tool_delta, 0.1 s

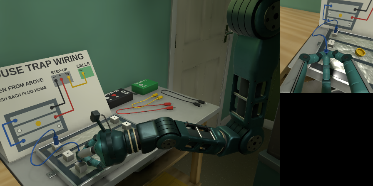R -157 435 557, -76 55 36, 61 40 68, 0, tips 0 -10 151, 10 6 152, -1 1 146. Camera 510, 0 40 92, 100 0 0

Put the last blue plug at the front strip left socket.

R495503504500500500518t500521487i471483477m518490485
